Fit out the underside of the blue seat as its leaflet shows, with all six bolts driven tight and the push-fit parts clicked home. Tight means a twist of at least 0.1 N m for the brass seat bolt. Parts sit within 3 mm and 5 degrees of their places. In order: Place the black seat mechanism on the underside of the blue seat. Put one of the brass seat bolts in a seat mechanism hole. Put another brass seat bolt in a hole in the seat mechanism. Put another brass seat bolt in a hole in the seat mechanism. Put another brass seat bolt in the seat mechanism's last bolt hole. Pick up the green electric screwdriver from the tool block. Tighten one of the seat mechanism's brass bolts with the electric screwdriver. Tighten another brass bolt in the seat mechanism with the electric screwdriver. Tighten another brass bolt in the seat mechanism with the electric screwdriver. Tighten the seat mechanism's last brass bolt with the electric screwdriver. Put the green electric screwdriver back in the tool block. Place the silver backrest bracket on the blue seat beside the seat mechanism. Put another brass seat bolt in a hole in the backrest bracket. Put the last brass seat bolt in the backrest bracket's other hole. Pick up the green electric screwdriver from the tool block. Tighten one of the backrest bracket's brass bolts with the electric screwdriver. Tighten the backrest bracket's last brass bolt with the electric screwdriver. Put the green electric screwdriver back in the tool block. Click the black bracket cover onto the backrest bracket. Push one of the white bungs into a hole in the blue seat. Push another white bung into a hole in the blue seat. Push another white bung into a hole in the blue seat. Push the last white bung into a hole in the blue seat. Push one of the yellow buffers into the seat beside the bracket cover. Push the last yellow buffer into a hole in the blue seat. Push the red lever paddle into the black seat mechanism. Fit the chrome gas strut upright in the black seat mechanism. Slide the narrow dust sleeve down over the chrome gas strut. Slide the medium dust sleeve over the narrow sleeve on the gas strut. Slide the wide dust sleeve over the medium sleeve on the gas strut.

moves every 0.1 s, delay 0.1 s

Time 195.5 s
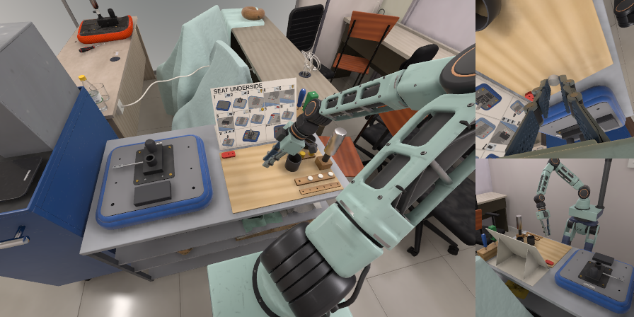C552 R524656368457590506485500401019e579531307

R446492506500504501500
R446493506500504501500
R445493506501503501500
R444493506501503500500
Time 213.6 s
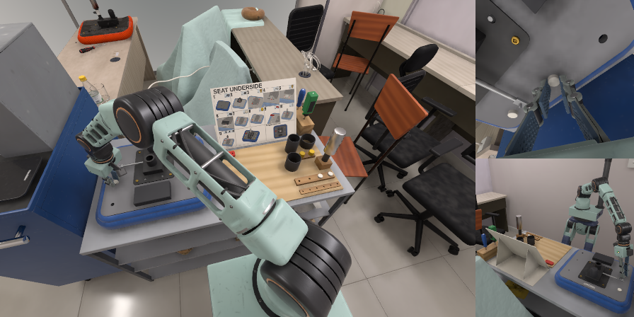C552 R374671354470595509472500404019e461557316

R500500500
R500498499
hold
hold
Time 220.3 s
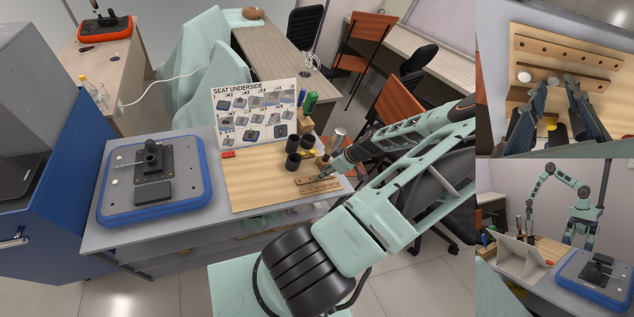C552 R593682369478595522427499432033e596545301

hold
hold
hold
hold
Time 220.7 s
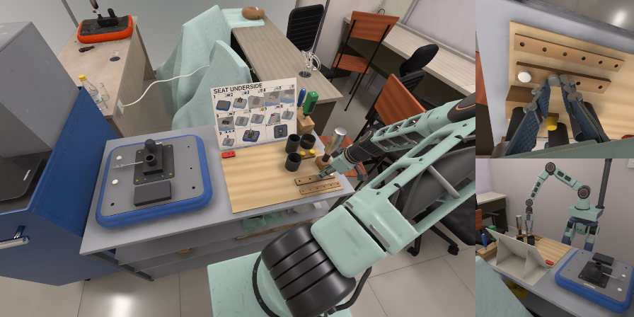C552 R593682369478595522427499432020e596545301

hold
R500499500500500500492
R500492500
R500485500
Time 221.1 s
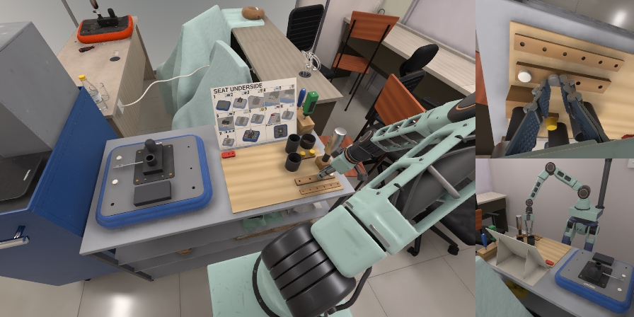C552 R593680369478595522427499432019e595545300

R500480500
R500480500
R500488500
R500496500
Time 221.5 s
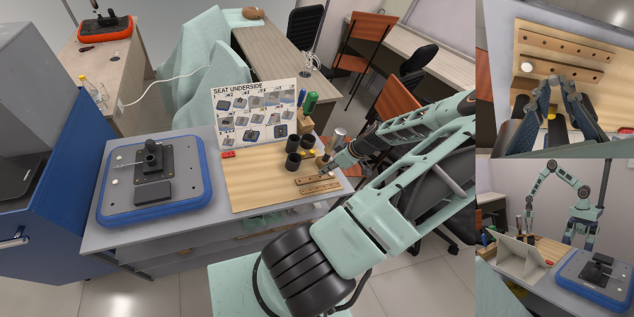C552 R593673369478595522427499432019e593539298

hold
hold
R493489502
R484478504
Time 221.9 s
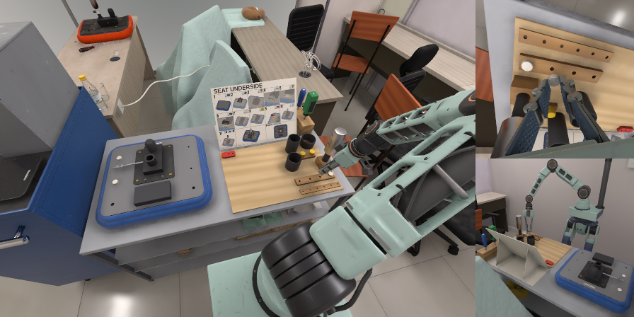C552 R591671369478595522427499432019e592538298

R470476507
R458481510
R452486511
R450490512
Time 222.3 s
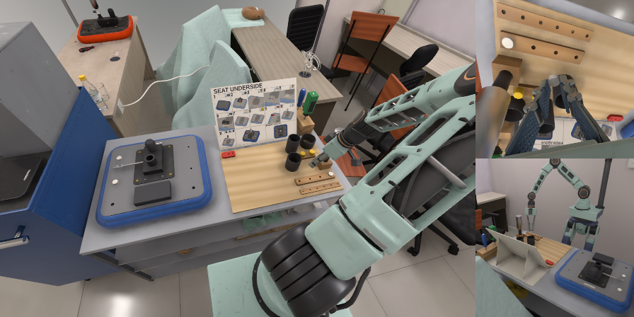C552 R575663373479595522427500432019e582529301

R449493512500499500500
R448494512500498500500
R448496512500497501500
R448497512500496501500
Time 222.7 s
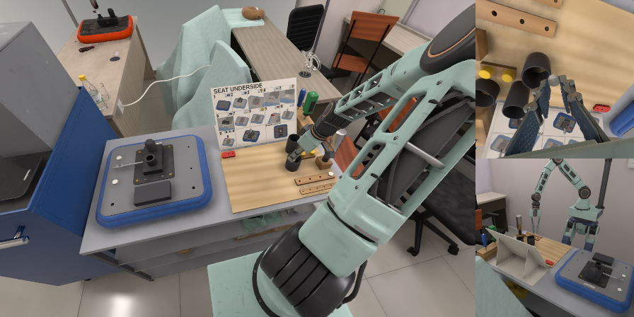C552 R553660378478595521429500430019e571525308

R448498512501496501500
R448499512501497500500
R447500512500497500500
R448500512500497500500
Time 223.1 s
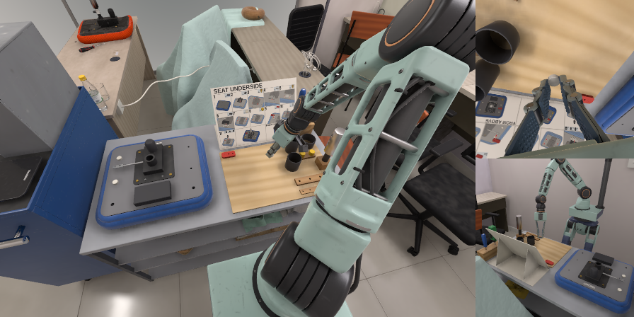C552 R530660383477595521433500426019e559524316

R449500512500497500500
R449500512500496500500
R449501511500496500500
R448501512501497501500
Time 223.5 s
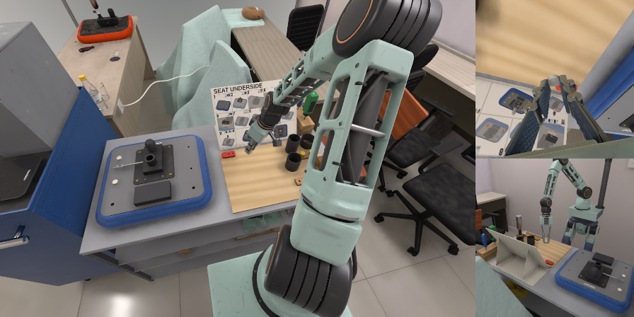C552 R508660388476595519437499423019e545525323

R448501512501497501500
R447501512500497500500
R447501512500497500500
R449502512501497500500
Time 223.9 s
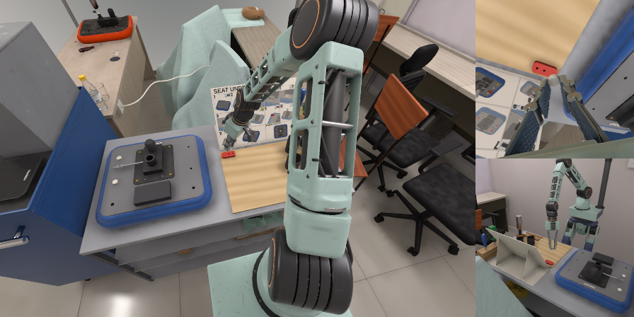C552 R485660393475595518440499420019e531529329

R450502512501496500500
R449502512500496500500
R447502512500497501500
R448503512501497501500
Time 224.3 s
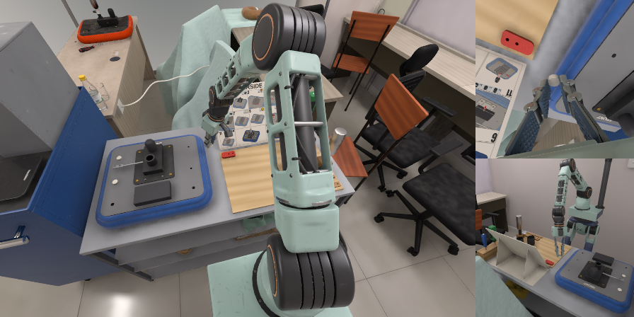C552 R466661398474595516444499417019e520533332

R453504511501497500500
R456504510501497500500
R466504507
R477505505501499501500
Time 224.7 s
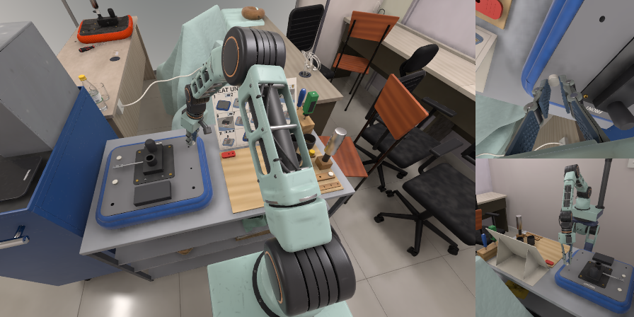C552 R444663402474595515448499415019e505543336

R489503503
hold
R500500500500500500500
R501500500
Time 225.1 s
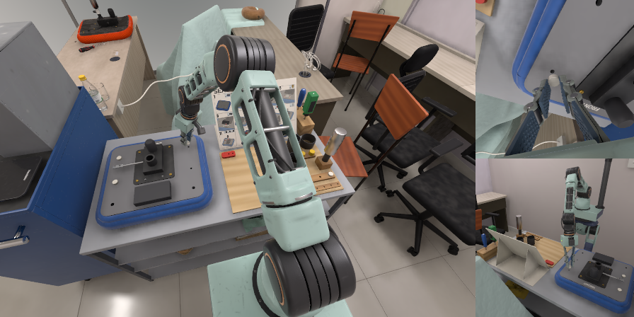C552 R441664403473595516448500414019e503545336

hold
hold
hold
R500507501
R500514501
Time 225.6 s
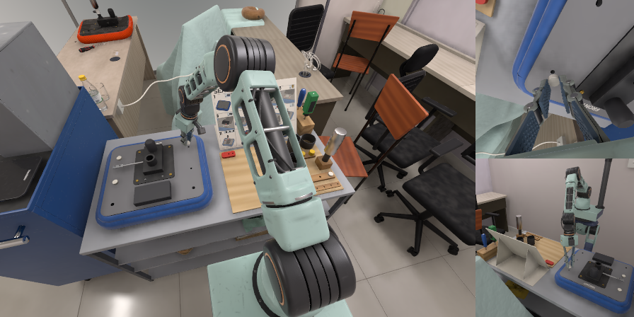C552 R442665403473595516448500414019e503545337

R500516500
R500513500
R501513500
R500516500
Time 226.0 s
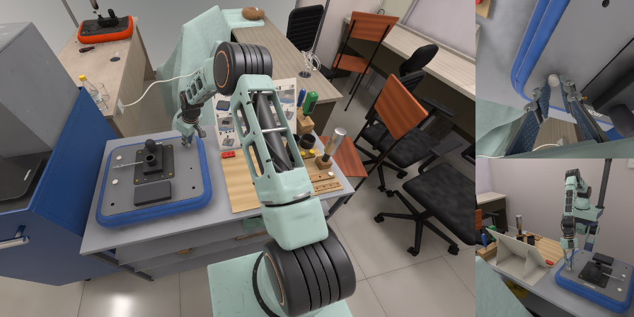C552 R441670404473595516448500414019e502548339

hold
R501510500
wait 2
R500504500
R500499500
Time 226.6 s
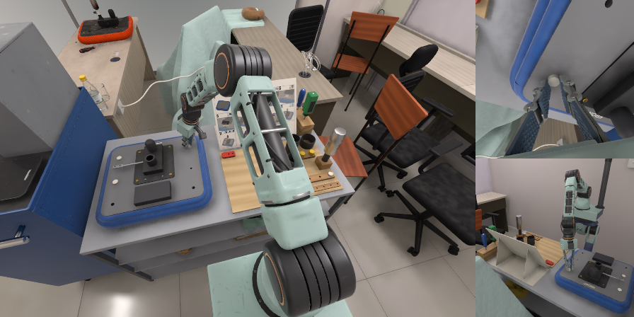C552 R441671404473595516448500414019e502549339

R501498500
hold
hold
R500500500
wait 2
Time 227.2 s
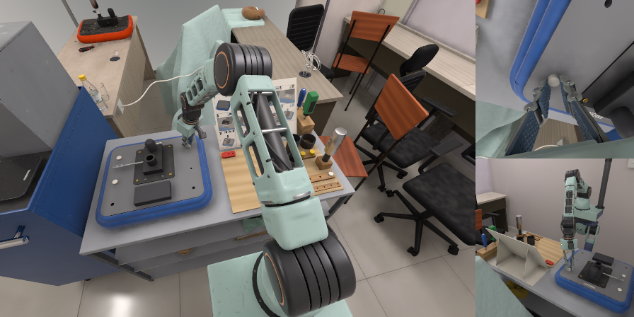C552 R442670403473595516448500414019e502548338

hold
R500500500500500500513
hold
hold
hold
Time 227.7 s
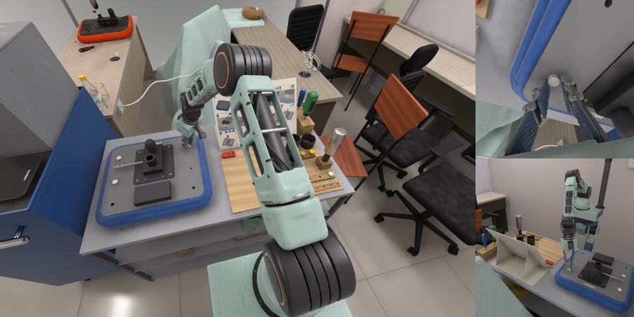C552 R442670403473595516448500414032e502548338

R500494499
R501480499
R508472494
R524481480
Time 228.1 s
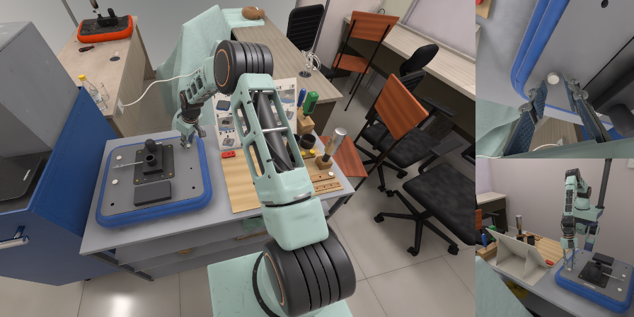C552 R442665403473595516448500414032e504543336

R538493469
R542499465
R542501465
R542502465499501499500
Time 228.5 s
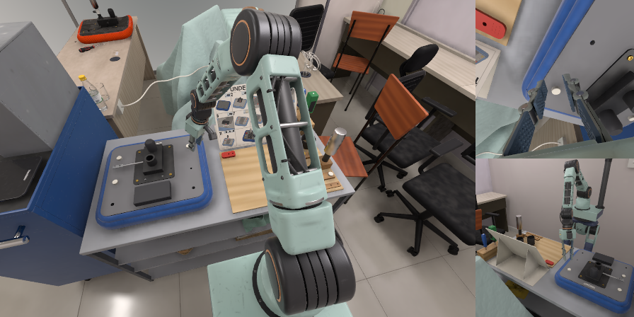C552 R458662390473595517448500415032e515530329

R543503465499502499500
R542503465499502500500
R543504465499502500500
R544504466499503500500
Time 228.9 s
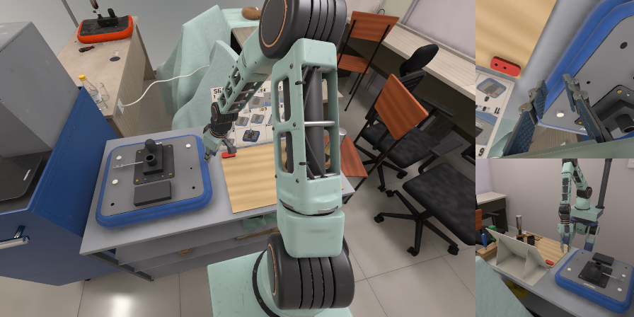C552 R476663375474595517446500416032e527523323

R544504469499503500500
R547504472499503499500
R547504475499502499500
R549504478499502500500
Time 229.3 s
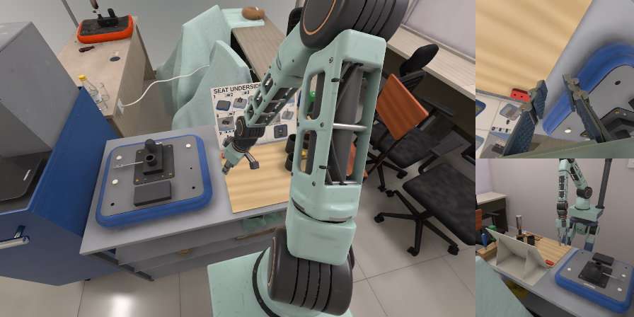C552 R496664362475595518442500419032e540519317

R552505481499503500500
R553505485500503500500
R553504489500502500500
R554504493499503500500
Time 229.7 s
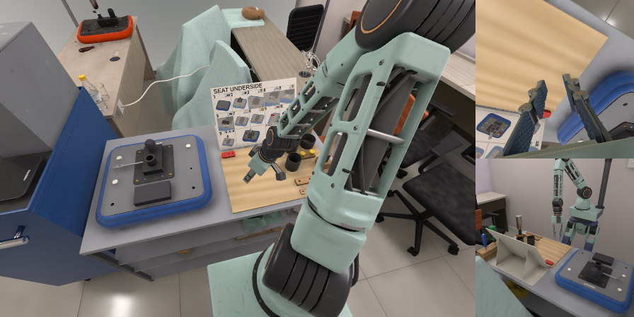C552 R518666354475595519439500421032e559519310

R555504497499503499500
R554504502500503499500
R555504505500503500500
R554504509500503500500
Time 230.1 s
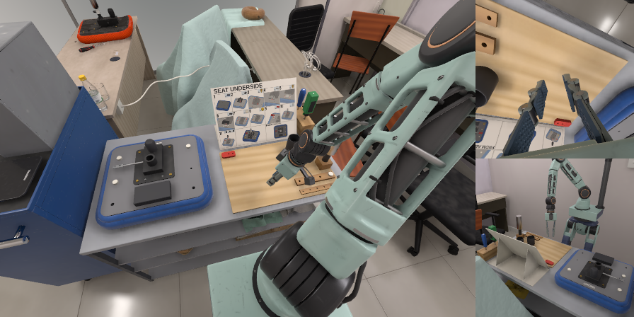C552 R542668354476595520436500423032e576524301

R553504512500503499500
R553503514500503499500
R553504515
R553504516500503500500
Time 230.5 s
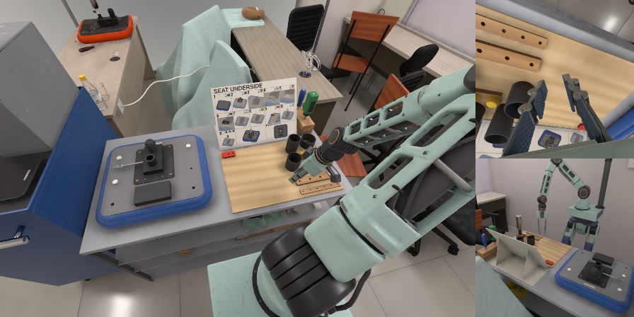C552 R565669359476595521433499426032e588531295

R552504517500503499500
R552504517500503499500
R550506516500503499500
R548507515501503499500
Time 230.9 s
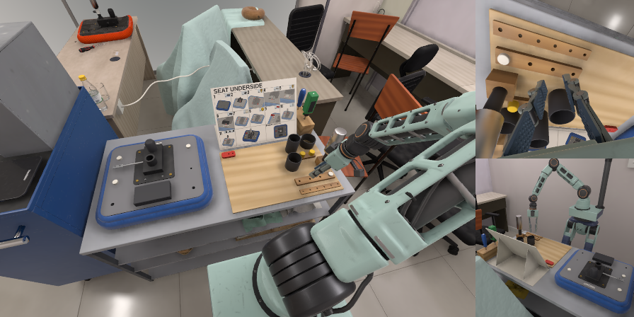C552 R585671366477595521430499428032e595538293

R541507512501503500500
R531507509
R520507507500501499500
hold
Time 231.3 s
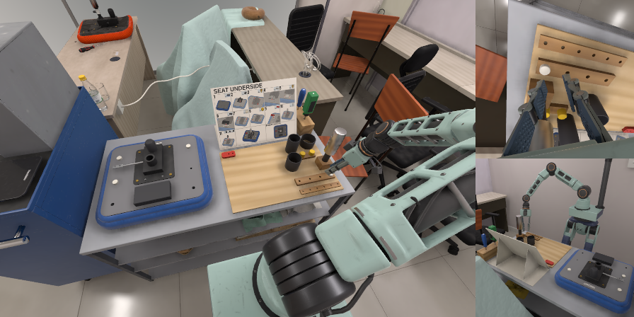C552 R604674372477595522428499431032e602549294

hold
R500500500
hold
R500503500
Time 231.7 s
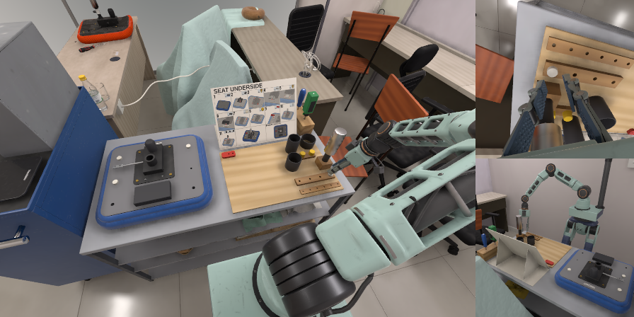C552 R605675372478595522427500431032e602549294

R499511500
R499517500
R500516500
R501511500
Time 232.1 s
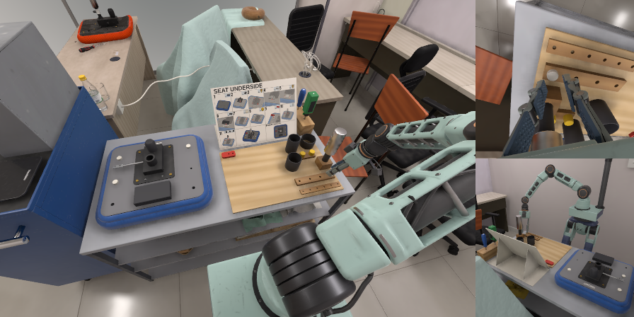C552 R605679372478595522428499431032e602552295

hold
hold
R500499500500500500479
hold
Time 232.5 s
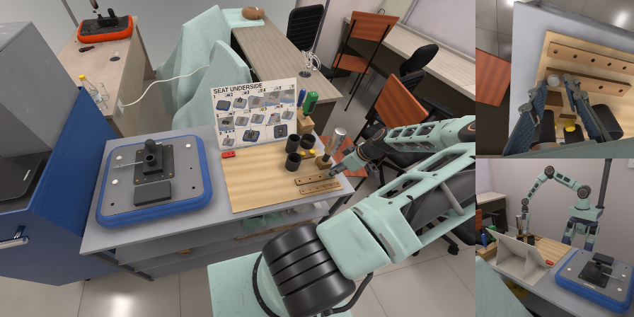C552 R605682372478595522427500431032e603554296

R500500500
hold
hold
hold
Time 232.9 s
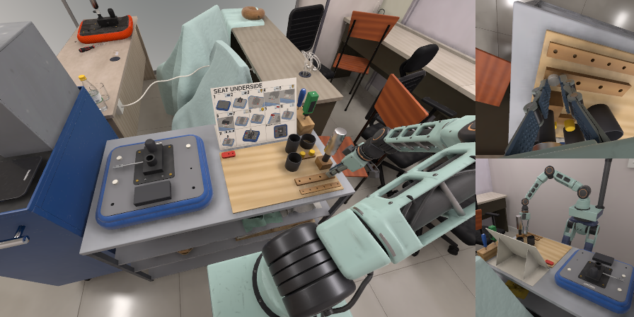C552 R605682372478595522427500431019e603554296

hold
R500494500
R500486500
R500480500
R500480499
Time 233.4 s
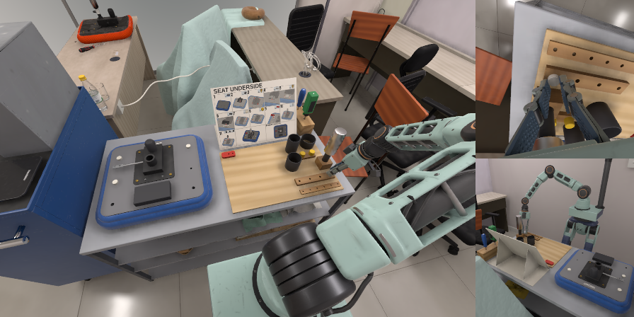C552 R605678372478595522427500431019e602550295

R500486500
R500495500
hold
hold
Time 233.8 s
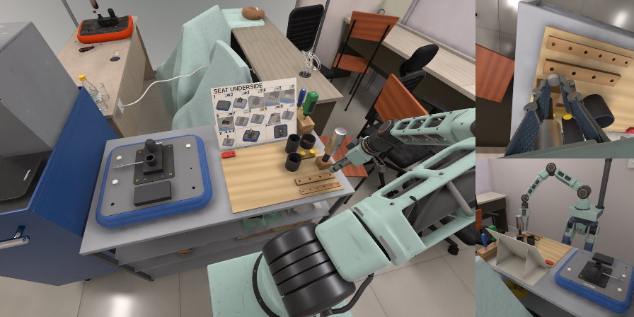C552 R605673372478595522427500431019e601548293

R493489500
R483478500
R469476500
R456480501
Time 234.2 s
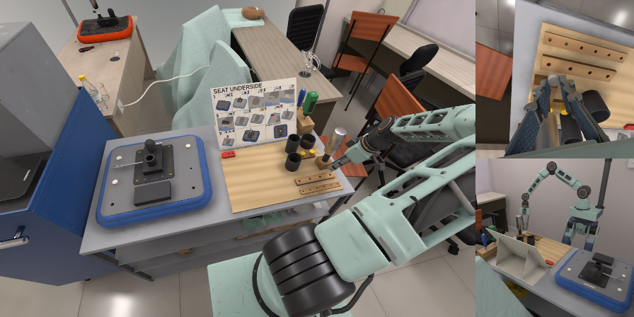C552 R600667372479595523427500431019e597540293

R450486501
R448490500
R447493500500496501500
R446494500500492501500
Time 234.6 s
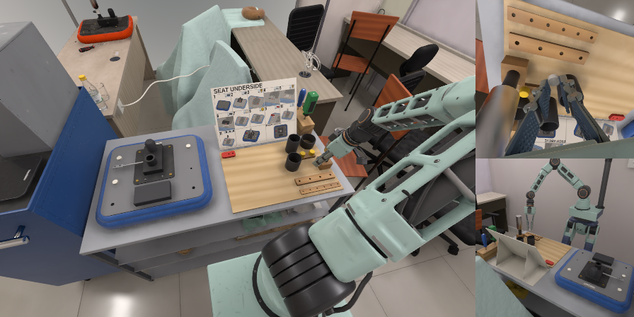C552 R578661372479595522428500431019e587530296

R447496500500490500500
R447497501500488500500
R446498500499487501500
R447499500500487501500
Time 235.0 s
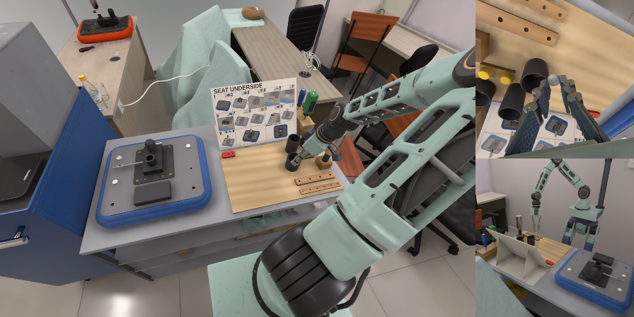C552 R555660372475595519440500420019e579527302

R447500501500487500500
R446500500500487500500
R446500500500487500500
R447500500500487501500
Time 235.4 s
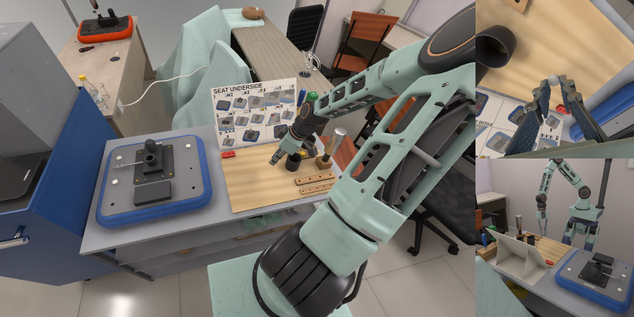C552 R532660372473595513456500410019e570526310

R447501500500487501500
R447502500500488500500
R447501500500488500500
R447501501500487500500
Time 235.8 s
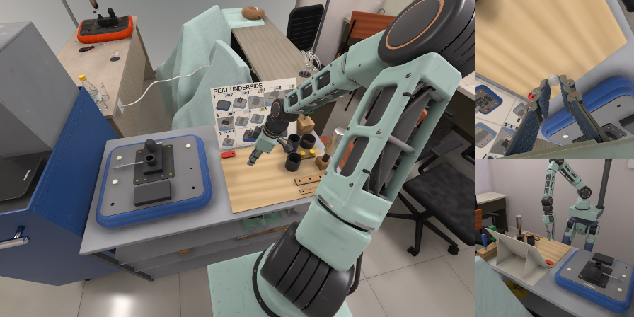C552 R509660372470595508474500403019e559527319

R447501501500487501500
R447502500500487501500
R446502500500487500500
R446502501501488500500
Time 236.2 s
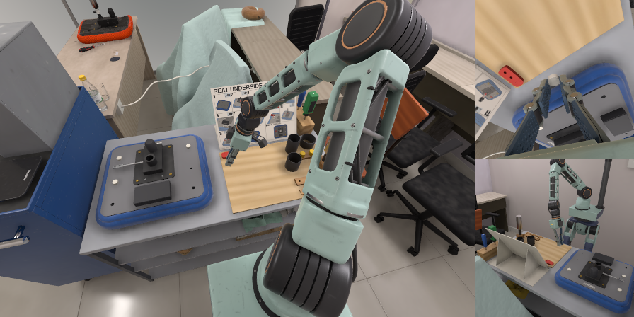C552 R486661372469595501494499400019e548531328

R447502500501488501500
R448502500500487501500e474517518
R451503500500488500500e474518516
R455504500500490500500
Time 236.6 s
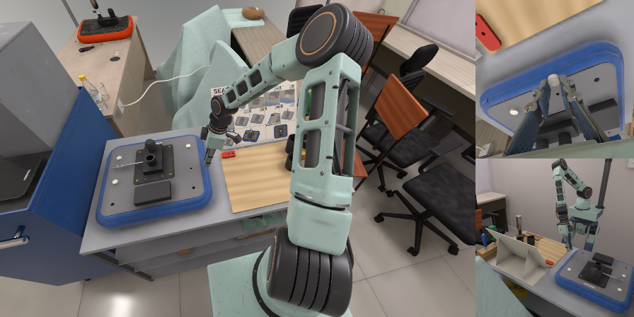C552 R463662372470595495513499401019e535538336

R466505500501492501500
R477505500501494501500
R488504500
hold
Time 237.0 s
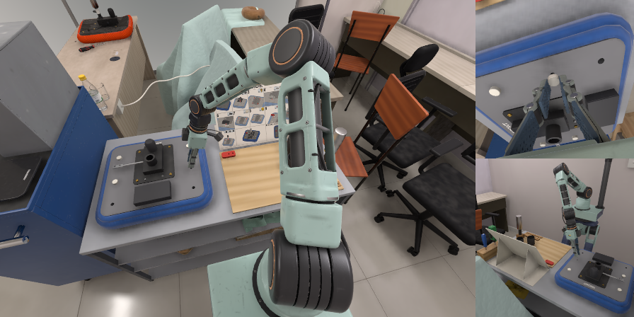C552 R450664372470595492524499403019e528543339

hold
hold
R500507500
R500514500
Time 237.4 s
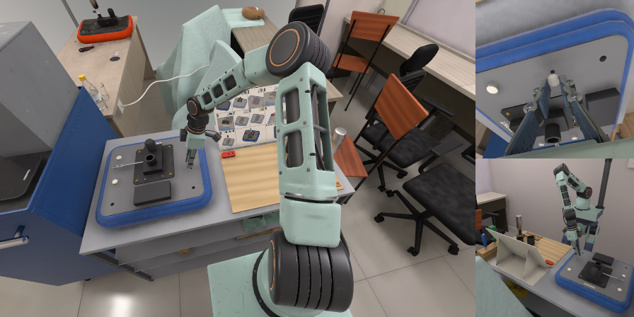C552 R449664372470595493524500403019e528543339

R500515500
R500512500
R500511500
R501513500
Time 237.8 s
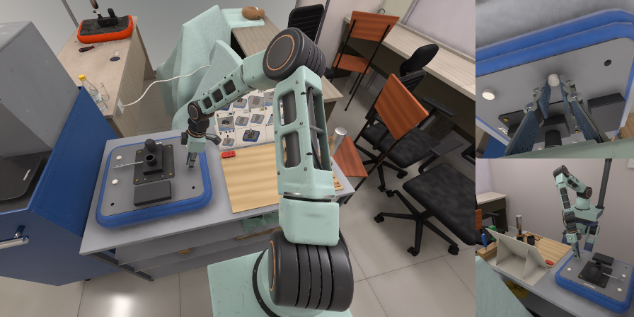C552 R449669372469595493524500403019e527546341

R501512500
hold
hold
R501503500
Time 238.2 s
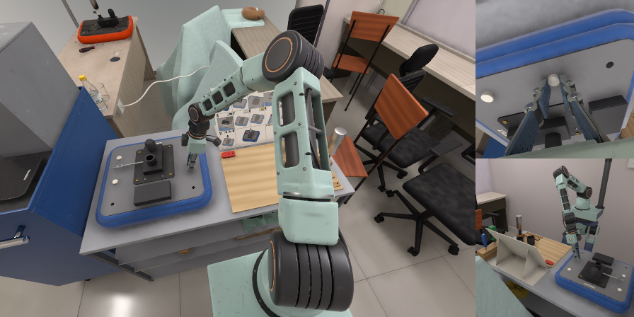C552 R449670372469595493524500403019e527547342

R501499500
R501498500
hold
hold
R500500500
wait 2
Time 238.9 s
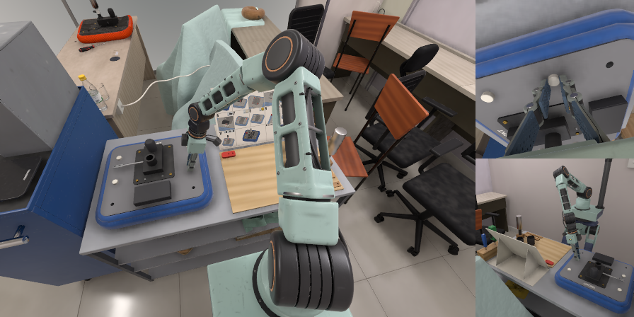C552 R449670372470595493524500403019e527546341

hold
R500500500500500500513
hold
hold
hold
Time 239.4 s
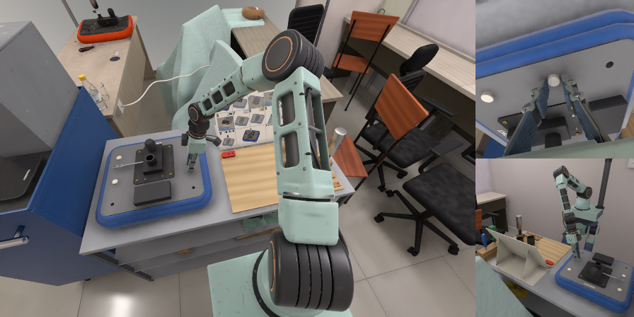C552 R449670372470595493524500403033e527546341

R500494500
R501480500
R504469501500504500500
R510467502500511500500
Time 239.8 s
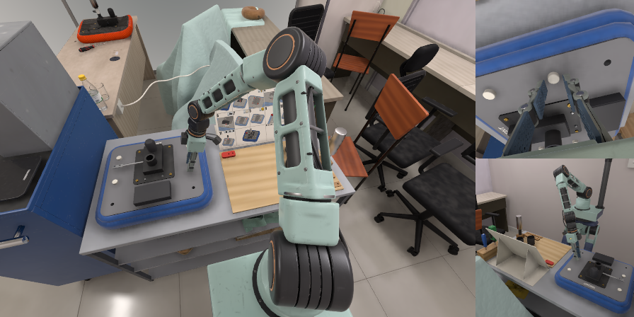C552 R450664372469595493523500403033e529541338

R517470504500516501500
R525475506500518501500
R530479507499519501503
R532483507499520501500
